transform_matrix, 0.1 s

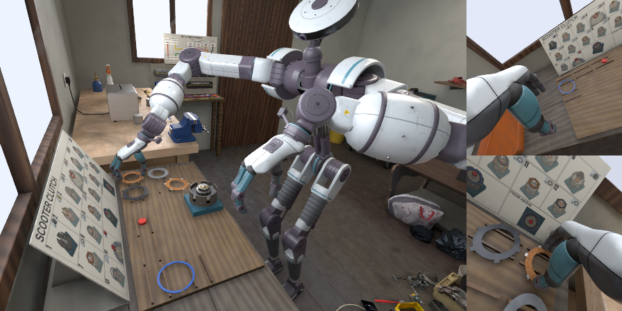R 780 -317 41, 1 0 -100, 99 -11 1, 75, tips 21 9 153, 30 103 155, 6 106 155. L 600 343 284, 0 0 -100, -100 0 0, 86, tips 21 -5 153, 30 -111 154, 5 -111 154. Base. Camera 953 734 647, -51 -74 -44, -84 53 8
right matrix: 0.106 0.994 0.009 0.780 0.994 -0.106 0.002 -0.317 0.003 0.009 -1.000 0.041; gripper: 0.075; thumb: 0.021 0.009 0.153; index: 0.030 0.103 0.155; middle: 0.006 0.106 0.155
left matrix: 0.004 -1.000 -0.003 0.600 -1.000 -0.004 -0.001 0.343 0.001 0.003 -1.000 0.284; gripper: 0.086; thumb: 0.021 -0.005 0.153; index: 0.030 -0.111 0.154; middle: 0.005 -0.111 0.154
base: 0.000 0.000 0.000

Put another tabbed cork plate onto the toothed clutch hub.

right matrix: 0.106 0.994 0.008 0.779 0.994 -0.106 0.002 -0.317 0.003 0.008 -1.000 0.040; gripper: 0.059; thumb: 0.021 0.021 0.153; index: 0.030 0.097 0.155; middle: 0.006 0.102 0.155
left thumb: 0.021 -0.004 0.153
